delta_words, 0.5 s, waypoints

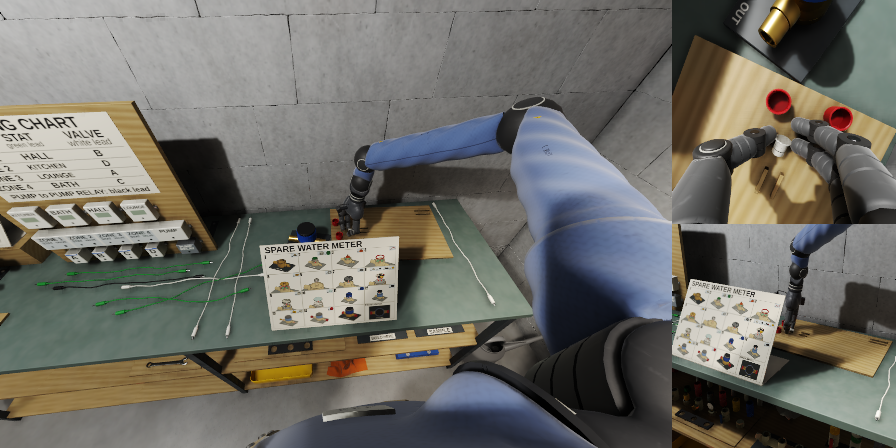R 50 792 724, -16 99 -1, -40 -5 92, 18, tips 0 -21 177, 15 18 177, -15 20 178. Base. Head -16 46. Camera 825, 0 72 69, 100 0 0

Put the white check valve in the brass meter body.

R up 12 tipaway 0 close 2t500502500i500501500m500498499 B500500500 E501500
